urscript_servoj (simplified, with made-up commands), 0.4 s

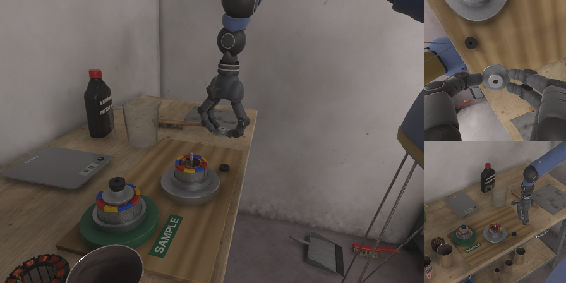R joints 117 29 -128 122 -57 7 -157, 635 -125 94, 1 1 -100, 90 -43 0, 46, tips 0 -35 160, 15 33 161, -15 33 161. Torso joints 761. Camera 494 572 399, 21 -88 -43, -96 -27 7
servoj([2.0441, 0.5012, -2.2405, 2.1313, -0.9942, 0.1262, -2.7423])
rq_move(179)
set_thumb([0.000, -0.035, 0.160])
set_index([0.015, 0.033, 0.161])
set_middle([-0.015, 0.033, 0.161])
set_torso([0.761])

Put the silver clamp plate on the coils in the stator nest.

servoj([2.0677, 0.3644, -2.1618, 2.0552, -1.0123, 0.2319, -2.7475])
rq_move(204)
set_thumb([0.000, -0.021, 0.154])
set_index([0.015, 0.022, 0.157])
set_middle([-0.015, 0.023, 0.157])
